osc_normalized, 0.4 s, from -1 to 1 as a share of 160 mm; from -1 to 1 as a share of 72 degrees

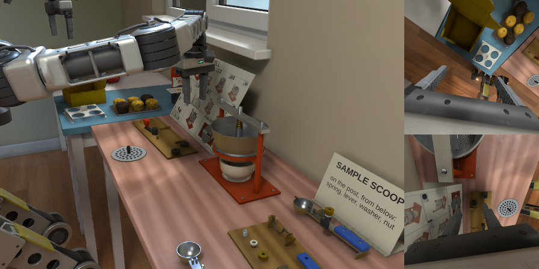R 522 -213 182, 0 0 -100, -100 -2 0, 47. L 380 420 299, 0 0 -100, 16 -99 0, 110. Base. Camera -92 -1003 494, 58 71 -39, 78 -63 1

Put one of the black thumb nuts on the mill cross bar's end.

[-0.006, 0.269, -0.489, 0.004, -0.001, 0.049, 0.15, 0.000, 0.000, 0.000, 0.000, 0.000, 0.000, -1.00, 0.000, 0.000, 0.000]
